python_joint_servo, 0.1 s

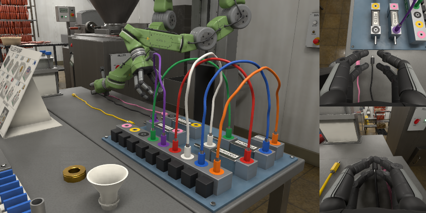R joints -18 -11 51 27 74 123 -14, 422 -322 27, -4 -94 -34, -100 4 0, 0, tips 18 -1 146, 18 7 147, -18 16 146, -18 -3 146. L joints -24 -24 71 52 89 143 -43, 436 182 104, 1 57 -82, 100 -3 0, 18, tips 18 17 147, 18 -17 146, -18 -17 147, -18 17 146. Torso joints 803. Base. Camera 1066 977 355, -61 -74 -29, -77 64 0
right.servo_j([-0.307, -0.194, 0.889, 0.466, 1.290, 2.151, -0.240])
right.gripper.move(0.000)
right.move_thumb(0.018, -0.001, 0.146)
right.move_index(0.018, 0.007, 0.147)
right.move_middle(-0.018, 0.016, 0.146)
right.move_ring(-0.018, -0.003, 0.146)
left.servo_j([-0.427, -0.421, 1.237, 0.915, 1.555, 2.502, -0.746])
left.gripper.move(0.018)
left.move_thumb(0.018, 0.017, 0.147)
left.move_index(0.018, -0.017, 0.146)
left.move_middle(-0.018, -0.017, 0.147)
left.move_ring(-0.018, 0.017, 0.146)
torso.move(0.803)
base.move(0.000, 0.000, 0.000)

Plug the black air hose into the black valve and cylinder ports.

right.servo_j([-0.304, -0.210, 0.903, 0.481, 1.305, 2.144, -0.244])
right.move_thumb(0.018, 0.039, 0.111)
right.move_index(0.018, -0.046, 0.092)
right.move_middle(-0.018, -0.038, 0.098)
right.move_ring(-0.018, 0.046, 0.092)
left.servo_j([-0.427, -0.420, 1.234, 0.916, 1.556, 2.501, -0.744])
left.move_middle(-0.018, -0.018, 0.147)
left.move_ring(-0.018, 0.018, 0.147)
